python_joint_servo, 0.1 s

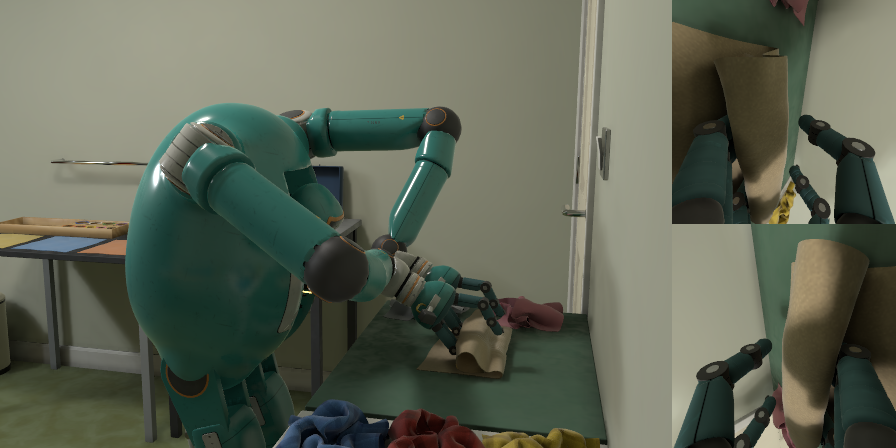R joints 64 38 -86 118 -2 -87 -79, 483 -57 866, 86 5 -51, -51 -1 -86, 27, tips 0 -22 146, 12 21 147, -12 23 146. L joints 104 23 -126 117 -163 82 147, 478 41 868, 86 -7 -51, 51 0 86, 33, tips 0 25 145, 12 -24 147, -12 -25 146. Torso joints 486. Base. Camera 572 -1354 1299, -27 95 -17, 96 27 -1
right.servo_j([1.116, 0.658, -1.495, 2.057, -0.036, -1.523, -1.376])
right.gripper.move(0.027)
right.move_thumb(0.000, -0.022, 0.146)
right.move_index(0.012, 0.021, 0.147)
right.move_middle(-0.012, 0.023, 0.146)
left.servo_j([1.810, 0.409, -2.206, 2.038, -2.838, 1.425, 2.565])
left.gripper.move(0.033)
left.move_thumb(0.000, 0.025, 0.145)
left.move_index(0.012, -0.024, 0.147)
left.move_middle(-0.012, -0.025, 0.146)
torso.move(0.486)
base.move(0.000, 0.000, 0.000)

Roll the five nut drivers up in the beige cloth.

right.servo_j([1.116, 0.658, -1.495, 2.057, -0.035, -1.523, -1.376])
right.move_thumb(0.000, -0.022, 0.145)
right.move_index(0.012, 0.020, 0.147)
right.move_middle(-0.012, 0.021, 0.146)
left.gripper.move(0.032)
left.move_thumb(0.000, 0.026, 0.146)
left.move_index(0.012, -0.025, 0.147)
left.move_middle(-0.012, -0.024, 0.146)
